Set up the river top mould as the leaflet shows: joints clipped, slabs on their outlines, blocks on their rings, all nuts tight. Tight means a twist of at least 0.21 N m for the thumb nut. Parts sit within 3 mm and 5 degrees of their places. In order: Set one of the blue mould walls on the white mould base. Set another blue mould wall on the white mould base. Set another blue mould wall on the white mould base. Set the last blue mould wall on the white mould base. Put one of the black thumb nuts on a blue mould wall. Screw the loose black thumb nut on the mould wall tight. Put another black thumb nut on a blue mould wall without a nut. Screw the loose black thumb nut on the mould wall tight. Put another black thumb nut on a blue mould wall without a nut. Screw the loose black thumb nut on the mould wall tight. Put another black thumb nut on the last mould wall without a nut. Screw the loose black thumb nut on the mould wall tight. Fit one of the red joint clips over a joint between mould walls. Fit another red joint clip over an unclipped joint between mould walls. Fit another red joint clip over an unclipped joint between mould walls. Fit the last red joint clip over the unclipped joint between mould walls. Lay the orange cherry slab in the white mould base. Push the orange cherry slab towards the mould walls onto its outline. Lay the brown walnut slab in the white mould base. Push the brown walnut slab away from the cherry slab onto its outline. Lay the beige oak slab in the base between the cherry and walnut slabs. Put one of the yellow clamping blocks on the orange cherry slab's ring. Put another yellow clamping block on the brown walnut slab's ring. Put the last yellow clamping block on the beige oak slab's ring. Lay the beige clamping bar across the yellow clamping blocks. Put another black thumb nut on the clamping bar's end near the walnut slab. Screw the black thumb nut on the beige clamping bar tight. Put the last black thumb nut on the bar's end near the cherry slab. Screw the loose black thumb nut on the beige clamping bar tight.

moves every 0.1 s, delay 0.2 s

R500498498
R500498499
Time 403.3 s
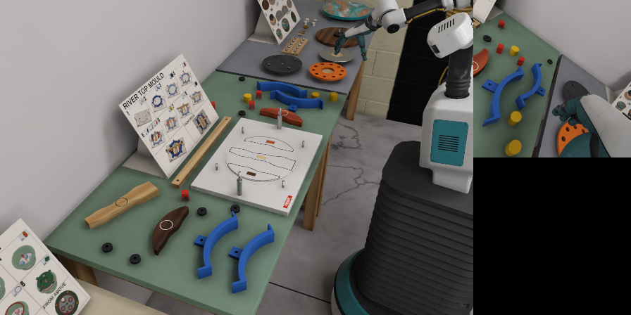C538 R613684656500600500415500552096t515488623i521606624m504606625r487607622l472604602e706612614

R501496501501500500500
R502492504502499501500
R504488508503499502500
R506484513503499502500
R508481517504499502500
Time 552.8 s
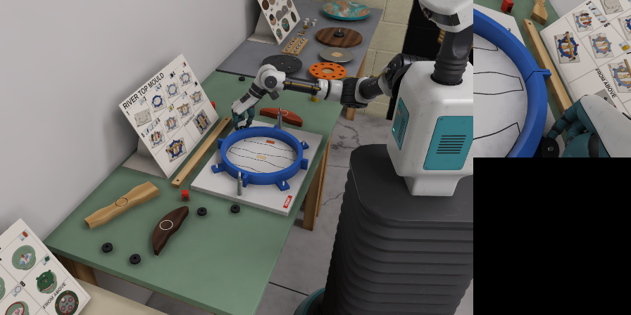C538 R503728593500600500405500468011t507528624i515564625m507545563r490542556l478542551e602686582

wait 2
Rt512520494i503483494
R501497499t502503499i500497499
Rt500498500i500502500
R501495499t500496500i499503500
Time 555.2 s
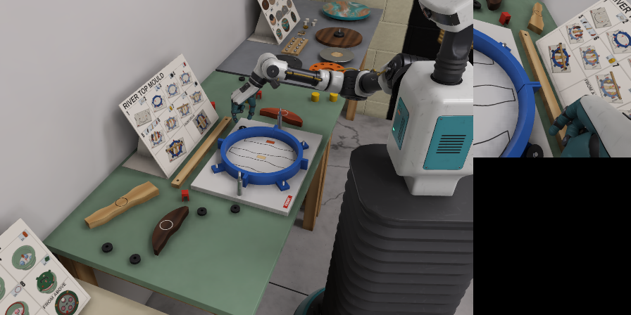C538 R503717593500600500406500465022t515521624i515573625m506544574r490540566l478539560e602680586

R491462505500510500500
R485472508500519500500
R484487509500527500500
R495496502500529500500
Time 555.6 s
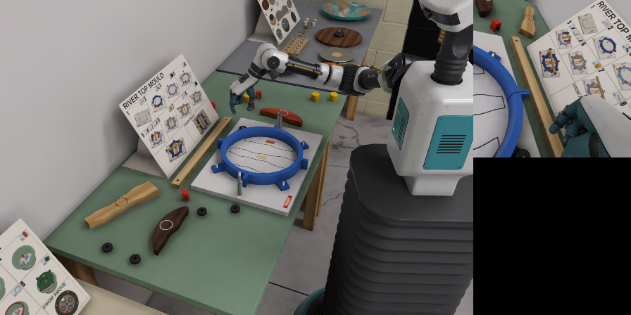C538 R500704595500600500403500477026t515518624i515576625m506544575r490540566l478539560e598677587

R508498494501528500500
R517498489501522500500
R516498489500517500500
R510498493500509500500
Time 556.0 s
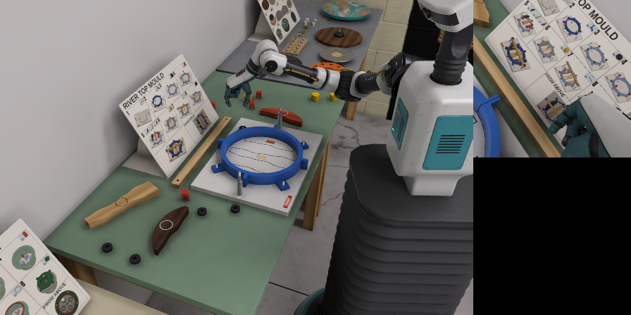C538 R500703595500600500401500511026t515518624i515576625m506544575r490540566l478539560e601681585

hold
hold
hold
hold
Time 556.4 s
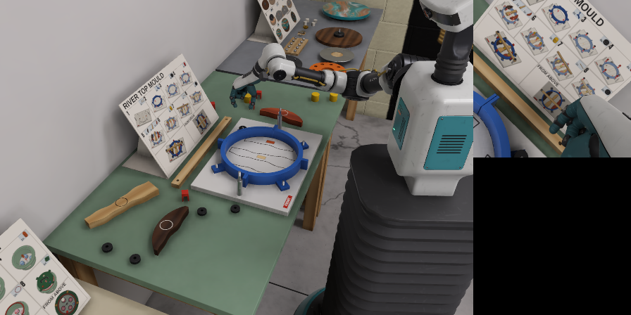C538 R503703593500600500402500522026t515518624i515576625m506544575r490540566l478539560e603681586

hold
B501504500
B504512500
R500498497 B507522500
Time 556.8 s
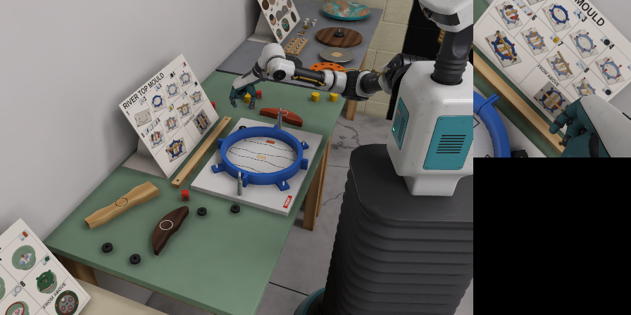C538 R503703593500600500402500521026t515518624i515576625m506544575r490540566l478539560e603681585

B509531499
B511538499
B513545499
B515552499
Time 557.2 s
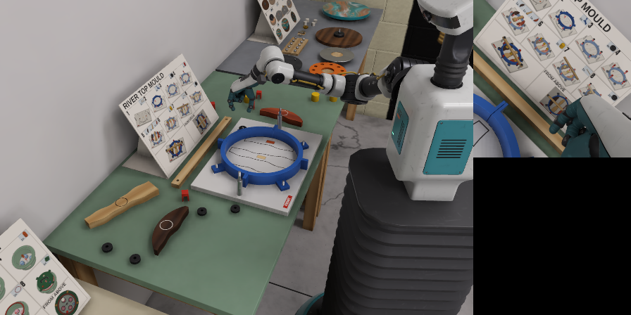C538 R499703581500600500402500521026t515518624i515576625m506544575r490540566l478539560e599681573

B517558499
B519561499
B520565499
B520568499
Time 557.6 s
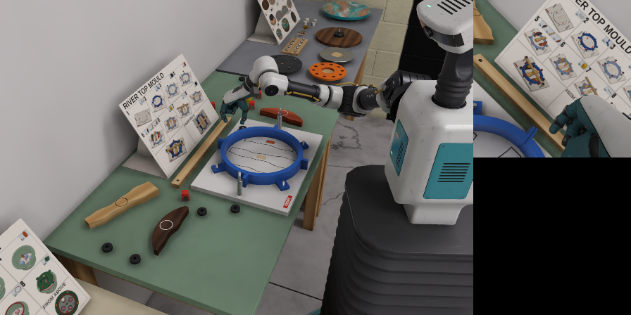C538 R493703561500600500402500522026t515518624i515576625m506544575r490540566l478539560e591681550

B520568499
B521568498
B520567498
B519565499
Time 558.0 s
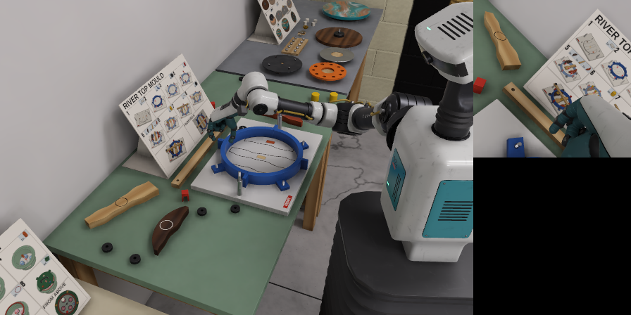C538 R483703533500600500402500522026t515518624i515576625m506544575r490540566l478539560e582681522

B518561499
B517556499
B515551499
B513543499
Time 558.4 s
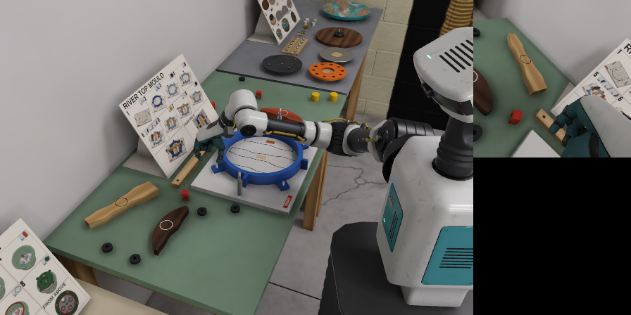C538 R473703505500600500403500523026t515518624i515576625m506544575r490540566l478539560e573681497

B511536499
B508527500
B505518500
B502509500
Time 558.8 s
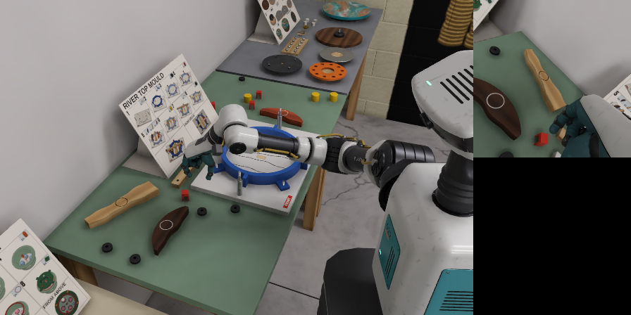C538 R468703491500600500403500523026t515518624i515576625m506544575r490540566l478539560e568680481

hold
hold
hold
hold
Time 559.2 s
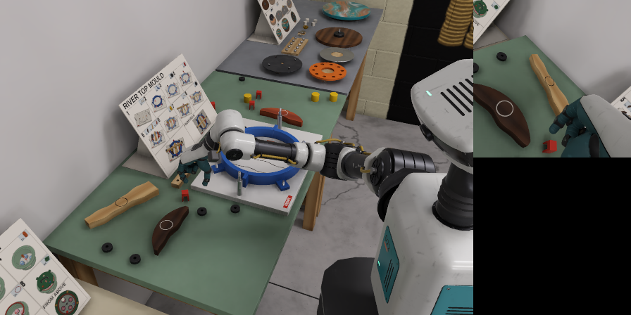C538 R467703488500600500403500523026t515518624i515576625m506544575r490540566l478539560e568680479

R500497497500501500500
R501498499500507500500
R502500501500515500500
R503503502500524500500
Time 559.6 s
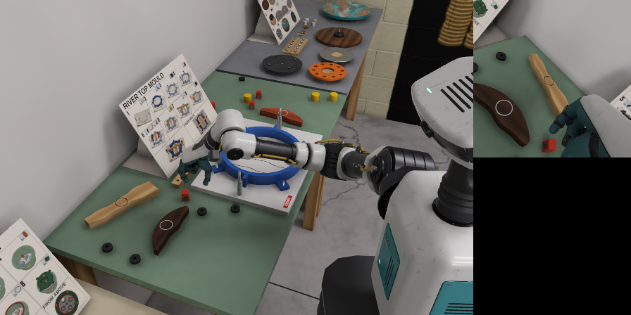C538 R467703488500600500403500524026t515518624i515576625m506544575r490540566l478539560e567681479

R504507503500530499500
R504518504501532499500
R503531503501530499500
R503542501501520500500
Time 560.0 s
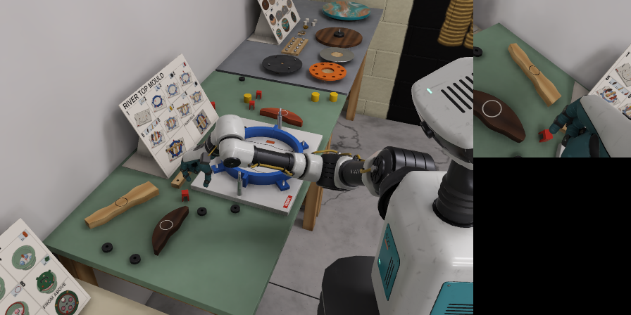C538 R468705489500600499416500554026t515518624i515576625m506544575r490540566l478539560e562691469

R502546500501509500500
R502541500
R501530499
R501516498
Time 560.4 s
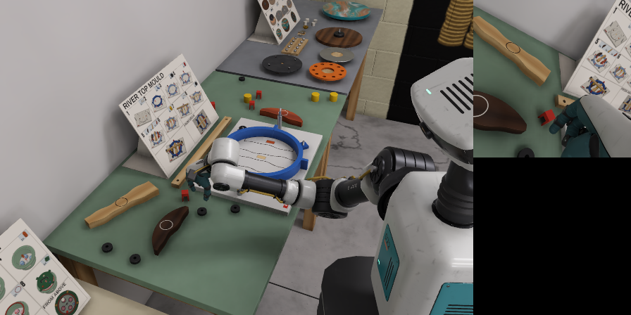C538 R469722490500600500431500572026t515518624i515576625m506544575r490540566l478539560e562701458

hold
R501499499500500500500
R500498499
hold
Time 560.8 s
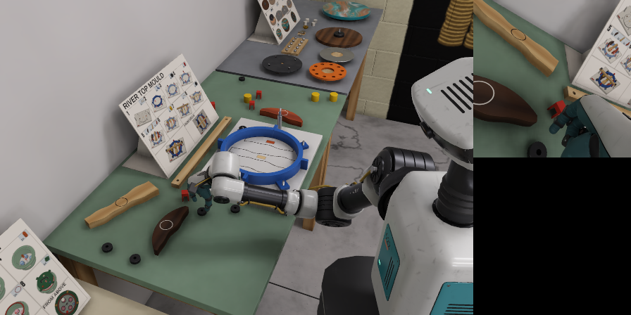C538 R469728490500600500431500572026t515518624i515576625m506544575r490540566l478539560e563702457

R500499499
R501501500
R502503500
R502505500
R501504500
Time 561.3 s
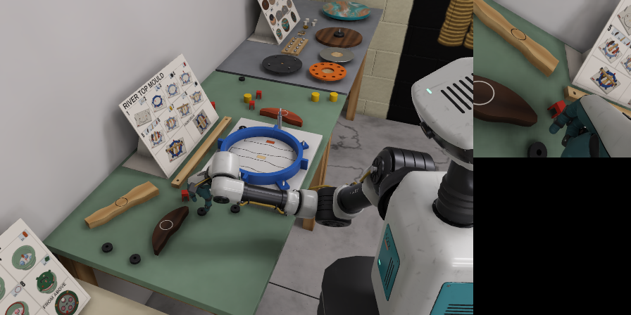C538 R469729490500600500431500572026t515518624i515576625m506544575r490540566l478539560e563702457

R501504499
R501504499
R501504499
R500504499
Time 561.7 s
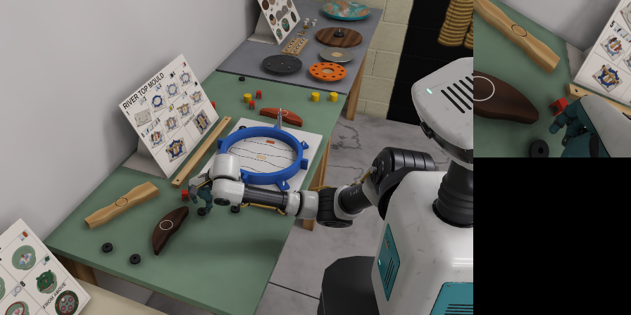C538 R470731490500600500431500572026t515518624i515576625m506544575r490540566l478539560e563703456

R500504499
R500504499
R501504499
R501504499
